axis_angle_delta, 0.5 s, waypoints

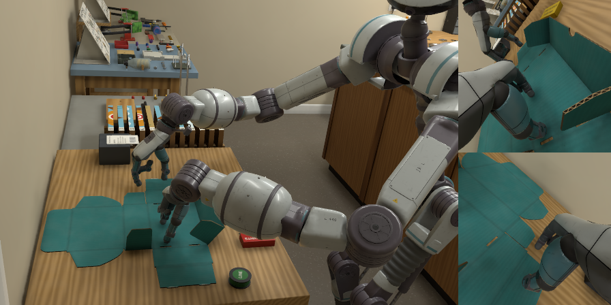R 807 -209 840, -13 -2 -99, 98 17 -13, 42, tips 21 15 154, 22 101 155, 8 54 92. L 788 54 823, 27 0 -96, -2 100 -1, 43, tips 21 -14 153, 22 -101 155, 8 -54 93. Base. Camera 950 1169 1610, -25 -87 -43, -97 24 9

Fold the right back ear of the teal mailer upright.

right position: 0.3 0.1 -0.6; rotation: -0.79 0.45 -0.41 0.1; thumb: 0.0 0.0 0.0; index: 0.0 0.1 0.0; middle: 0.0 0.0 -0.1
left position: 0.0 0.0 -2.0; rotation: 0.11 0.95 -0.28 0.8; gripper: 2.8; thumb: 0.5 -0.6 0.1; index: 0.1 -0.1 0.0; middle: 0.0 0.0 0.0
base: 0.0 0.0 0.0
